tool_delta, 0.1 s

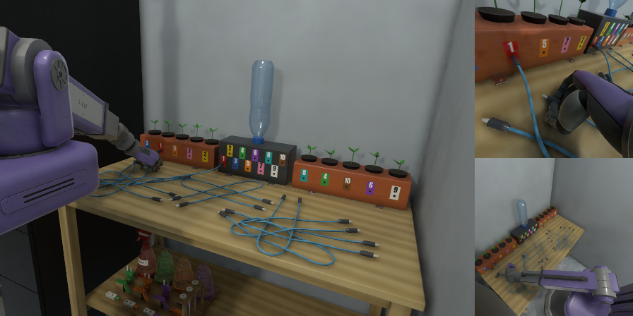R -335 449 1228, -11 90 42, 98 3 19, 0, tips 18 37 103, 19 58 103, 7 35 85, -9 31 77, -18 32 69. Base. Camera 444, 1 30 96, 100 -5 0

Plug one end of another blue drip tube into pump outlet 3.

R499500502500500500501t503525483i505479483m500498496r500499496l502499496 B500500500
